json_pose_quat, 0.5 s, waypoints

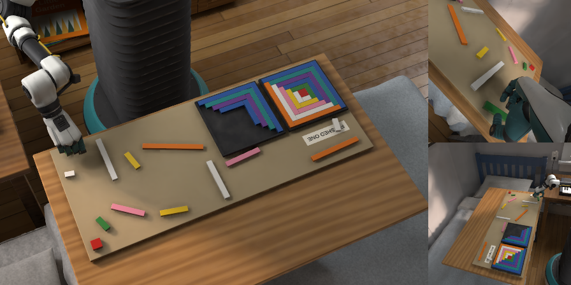R 451 -408 31, 0 0 -100, 98 19 0, 13, tips 17 27 106, 17 67 107, 7 43 74, -10 40 66, -21 39 60. Base. Camera 1392 -523 1563, -43 27 -86, 47 88 4
{"arm": {"position": [0.451, -0.408, 0.031], "rotation": [0.002, 0.637, 0.771, 0.000], "gripper": 0.013, "thumb": [0.017, 0.027, 0.106], "index": [0.017, 0.067, 0.107], "middle": [0.007, 0.043, 0.074], "ring": [-0.010, 0.040, 0.066], "little": [-0.021, 0.039, 0.060]}, "base": [0.000, 0.000, 0.000]}

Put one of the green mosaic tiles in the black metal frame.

{"arm": {"position": [0.450, -0.407, 0.015], "rotation": [-0.003, 0.637, 0.771, -0.001], "thumb": [0.017, 0.026, 0.106]}}
